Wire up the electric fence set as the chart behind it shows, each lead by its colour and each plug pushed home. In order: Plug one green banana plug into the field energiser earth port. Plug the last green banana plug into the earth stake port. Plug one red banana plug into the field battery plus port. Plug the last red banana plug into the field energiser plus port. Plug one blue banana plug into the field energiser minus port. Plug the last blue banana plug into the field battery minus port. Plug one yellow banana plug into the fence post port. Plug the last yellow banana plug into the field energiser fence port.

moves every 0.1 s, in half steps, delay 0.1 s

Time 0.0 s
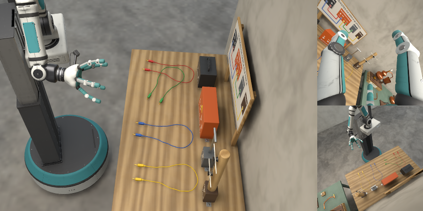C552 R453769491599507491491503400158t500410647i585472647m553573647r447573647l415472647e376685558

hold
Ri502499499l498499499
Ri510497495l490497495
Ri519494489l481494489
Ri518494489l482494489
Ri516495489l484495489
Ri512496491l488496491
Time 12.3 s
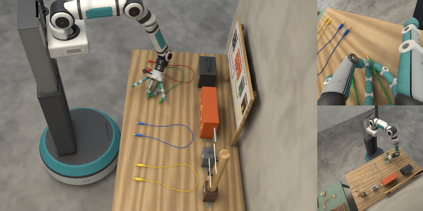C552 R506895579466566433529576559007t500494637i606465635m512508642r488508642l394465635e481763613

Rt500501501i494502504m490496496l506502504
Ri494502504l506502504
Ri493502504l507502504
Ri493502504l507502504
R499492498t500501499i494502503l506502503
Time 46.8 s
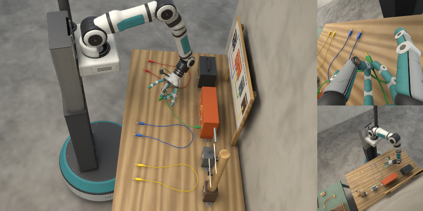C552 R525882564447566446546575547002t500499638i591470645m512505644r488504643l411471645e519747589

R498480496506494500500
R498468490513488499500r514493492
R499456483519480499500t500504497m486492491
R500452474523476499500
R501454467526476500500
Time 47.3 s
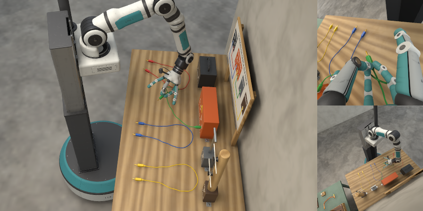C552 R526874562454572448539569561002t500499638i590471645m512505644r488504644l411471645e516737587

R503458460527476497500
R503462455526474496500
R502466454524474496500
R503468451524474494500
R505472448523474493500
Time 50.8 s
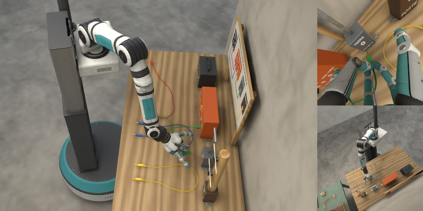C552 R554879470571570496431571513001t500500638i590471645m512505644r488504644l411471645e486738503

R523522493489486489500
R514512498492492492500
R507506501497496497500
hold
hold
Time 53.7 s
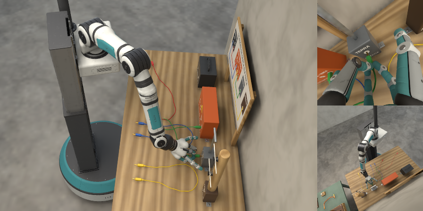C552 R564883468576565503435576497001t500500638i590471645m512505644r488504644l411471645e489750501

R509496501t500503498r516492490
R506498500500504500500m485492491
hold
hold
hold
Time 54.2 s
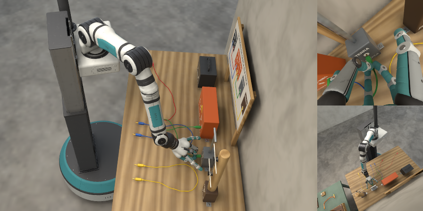C552 R566883468576565498435576502001t500500637i590471645m512505645r488505644l411471645e491750502

hold
R501496502t500501499m493496496r508495496
R501494502t500500501m500499500r500499500
R501492502t500499500m500501500r500501500
R498492501499502498500t500500499m499500500r501500500
R494494502t500499499m499500499r501500499
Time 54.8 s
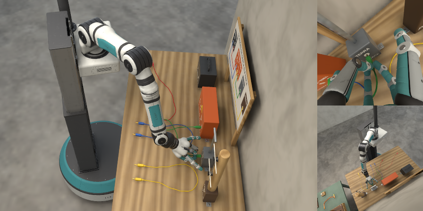C552 R566882468576565498435576502003t500500638i590471645m513506645r487505645l411471645e491749502

R490498502t500500501
R487500501t500497501m500502499r500502499
R487500501
Rm501502500
Rt500495503i507498496m500503501r501503501l493498496
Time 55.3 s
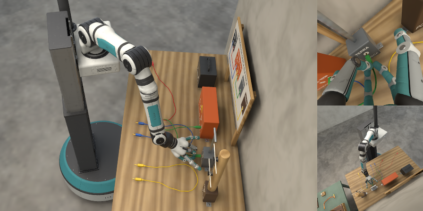C552 R564882468576564498436577503005t500498638i590471645m513507644r487506644l411471645e490749502

R497498503t500488509i523492484m496505502r504507503l476492484
Rt500491508m495503502r505504503
Rt500496505m495500501r504501502
Rt500499501m499501500r501501500
Rt500505498i500501500m497497498r504497498l500500499
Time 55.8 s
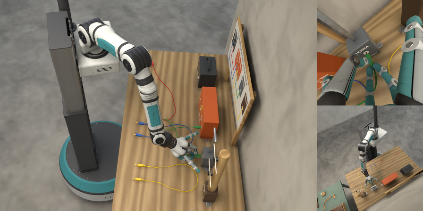C552 R564882469576564498436576503012t500487646i611464631m509512647r490511647l389464631e490748502

Rt500510494i495502504m494493495r507493495l503501503
R500498500t500514491i494502505m491489492r509489492l506502505
R504498500t500511493i494502505m492490493r509490493l506502505
R511498500t500506496i494502505l506502505
R513494501i494502505l506502505
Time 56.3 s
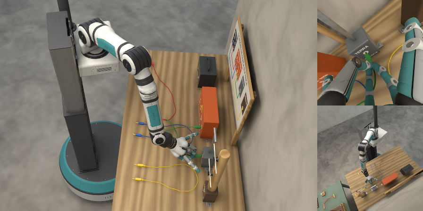C552 R564882468576565498435576503000t500497641i607465634m508507644r492507645l393465634e490749502

R518490501t500505497i494502504l506502504
R520488500t500504498i494502504r508493494l506502504
R522488500i493502504m492493495r508493494l505502504
R525486498t500503498i493502504m492494494r508493494l506502504
R530484498t500490506i512496491m498502502r502501502l489497492
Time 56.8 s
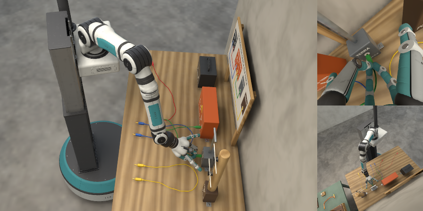C552 R565882469576565498435576503001t500498641i598468641m509508645r491509645l401468640e491748503

R532484498i513496491r502500501
R532488498i513496491r503498500
R520496500i509497493m498495498r504494497l494498495
R513502501m498493497r504491496l495498496
R506508500m497491497r505490496
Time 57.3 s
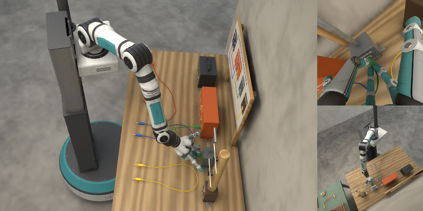C552 R567880468575566498434575503016t500489647i610464632m508516649r490517650l391465632e492747504

R500510500t500498500m498493497r504491496
R498508501t500495500m500497498r503496496
R499506503t500499500m498497498r505495496
R499502503t500497500m500502499r503500497
R498500501t500496500m502505499r501504498
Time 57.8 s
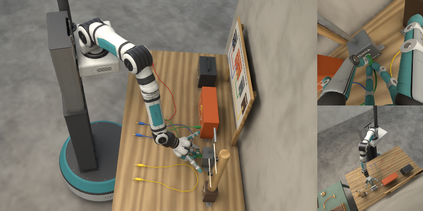C552 R566882469576565498435576503010t500485647i611464631m509508646r491509646l389464631e491749503

Rm502507499r500505498
Rm502508500r500506499
Rm502505502r500506501
Rm501502502r500506502
R496496502t500497500m502502502r499508502
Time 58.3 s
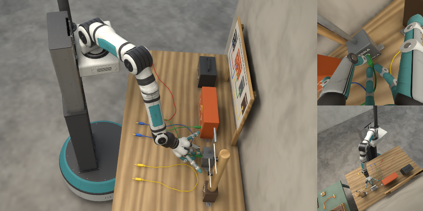C552 R566882468576564498436576503020t500481647i611464631m511516645r490512644l389464631e491749502

R486492504t500493500m504504501r496510502
R474486506503502501500t500491500m505506500r494512501
R450476516506504504500r495506501
R432466528509504507500r497501501
R422464547512502508500
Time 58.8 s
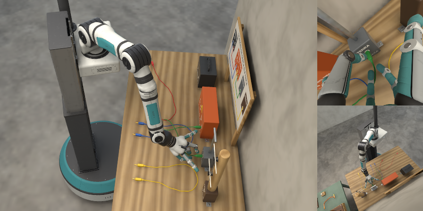C552 R561880470575566498435575505039t500473647i611464631m515521647r485525646l389464631e489744502

R423468565515498509500r500498500
R428474577516496508500
R435478588516494508500r500499500
R442484595518492508500
R451486601518490508500
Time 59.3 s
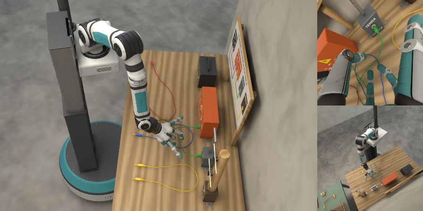C552 R541872487570571507429569514040t500472647i611464631m516522647r484523647l389464630e481729504

R458488602516486508500
R463490604516484506500
R471494607516482506500
R476494610516480506500
R481496610516478506500
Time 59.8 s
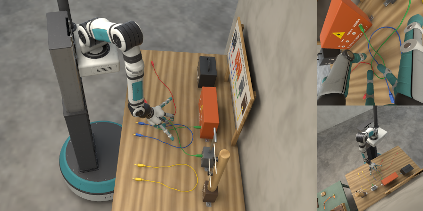C552 R529869515563573526423562515040t500472647i611464631m516522647r483523647l389464630e482722509

R484498608514476507500
R489498609513472505500
R493498609510470504500
R495500608510468502500
R499500607508466503500
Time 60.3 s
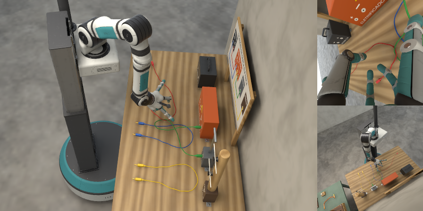C552 R525869545550572548417556502040t500472647i611464631m516522647r483523647l389464630e491722518

R502502603507462501500
R505502600506462500500
R508502596504462498500
R511502593503462497500
R512502592502462495500
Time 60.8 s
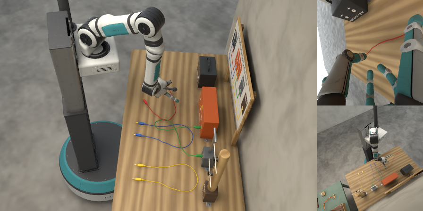C552 R525870574529570565420555477040t500472647i611464631m516522647r483523647l389464630e504724535

R514502592501464493500
R514502592501464493500
R517502593501462493500
R519502594502462490500
R521502593502464488500
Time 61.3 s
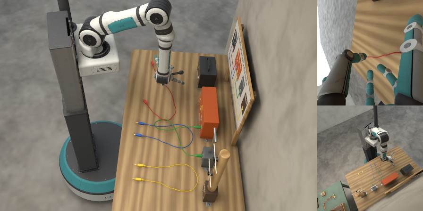C552 R529871600508568573436559451040t500472647i611464631m516522647r483523647l389464630e512727556

R524504594502466488500
R525504598502466488500
R528504599503466486500
R531504600505468485500
R535504600504470483500
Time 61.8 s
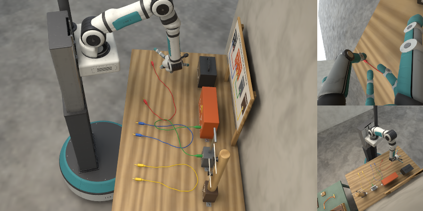C552 R535872627490568573463566434040t500472647i611464631m516522647r483523647l389464630e515731578

R537506599504472483500
R539506599506474482500
R538506597506476482500
R542506595506478482500
R543506593506478482500
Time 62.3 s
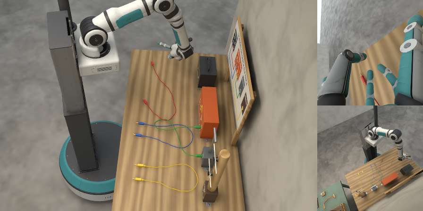C552 R545874655481567572492572431040t500472647i611464631m516522647r483523647l389464630e515740595

R542508586508482482500
R540510576508486482500
R536510561505490485500
R527508545504494490500
R516506524504498494500
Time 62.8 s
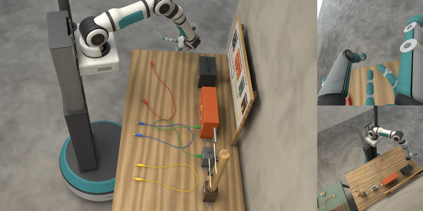C552 R556877678479567572514575435040t500472647i611464631m516522647r483523647l389464630e514753606

R506504508503500497500
hold
hold
hold
hold
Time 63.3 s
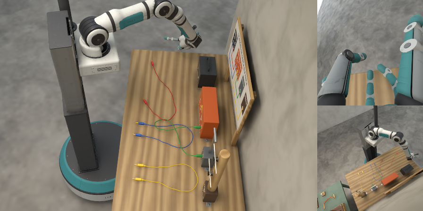C552 R558879681480566573517575437040t500472647i611464631m516522647r483523647l389464630e514757608

hold
R500498494
hold
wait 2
B498499500
B492495500
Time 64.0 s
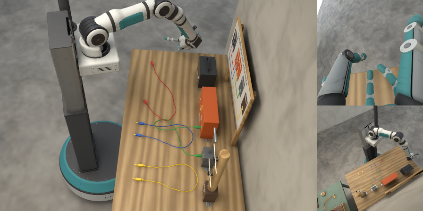C552 R559879681480566573517575436040t500472647i611464631m516522647r483523647l389464630e515757607

B481489500
B470482500
B461476500
B454472501
B448469501
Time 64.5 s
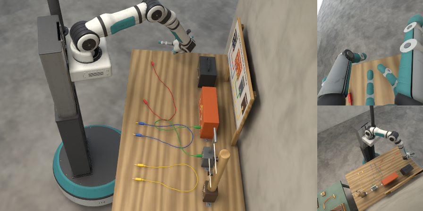C552 R546879669480566573517575437040t500472647i611464631m516522647r483523647l389464630e505756597

B446467500
R499498498 B446467500
B449469501
B454472501
B461477500
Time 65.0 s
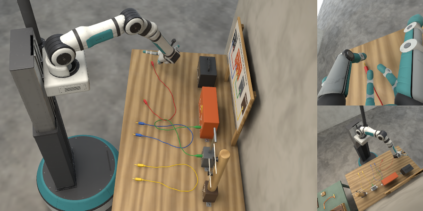C552 R522879646480566573517575437040t500472647i611464631m516522647r483523647l389464630e481757574

B470482500
B481488500
B492495500
hold
hold
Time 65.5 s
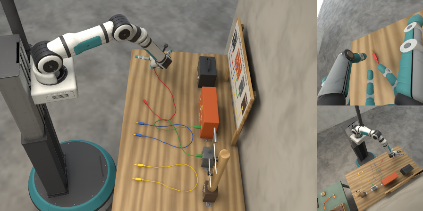C552 R513879636480566573517575437040t500472647i611464631m516522647r483523647l389464630e469757563

hold
hold
R496494495
hold
hold
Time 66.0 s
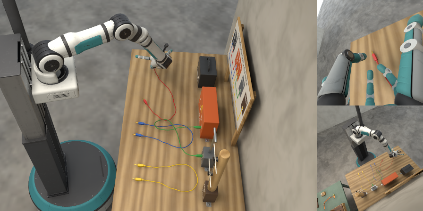C552 R513879636480566573517575437040t500472647i611464631m516522647r483523647l389464630e469757563

hold
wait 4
R497506503
R496518512
R494534522500502500500
R493542529
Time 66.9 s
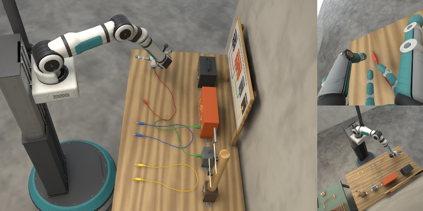C552 R513881638480566573517575437040t500472647i611464631m516522647r483523647l389464630e469759564

R491542530502502499500
R490536528t500501500r501499500
R492528523
R494520516t500502500m499499500r501498500
R498514505t500503499m498498499r501498499
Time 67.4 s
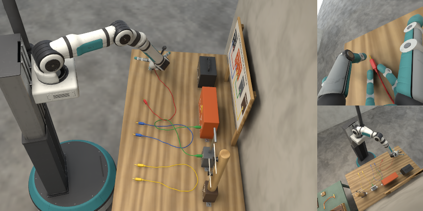C552 R511892646480565573516576437039t500473647i611464631m516522647r484522647l389464630e468771568

R501508497t500509496i499500501m495493497r505493497l501500501
Rt500516492i496501503m492489494r509489493l504501503
Rt500515492i493502506m492490494r509490493l507502506
Rt500493504i503499497m502505503r498505503l497499497
Rt500489507
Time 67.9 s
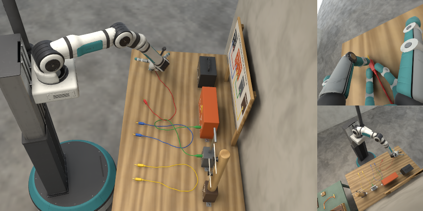C552 R511894647481565573516576437016t500488640i608465634m513512643r488513642l392465634e467774568

Rt500493506r498508504
Rt500501501
Rt500502499m498500500r502500500
Rt500507496i497501503m494494497r506494497l504501503
Rt500514492i494502505m490489493r510489493l506502505
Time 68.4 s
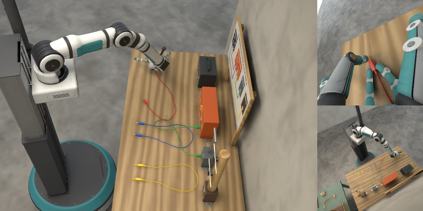C552 R511894647481565573516576437028t500480646i613463629m514518646r486518646l387463629e467774568

Rt500517490i494502505m489486491r511486491l506502505
Ri494502505l506502505
Rt500505497i494502505m490493494r511493494l506502505
Rt500501500i494502505l506502504
Ri494502504l506502504
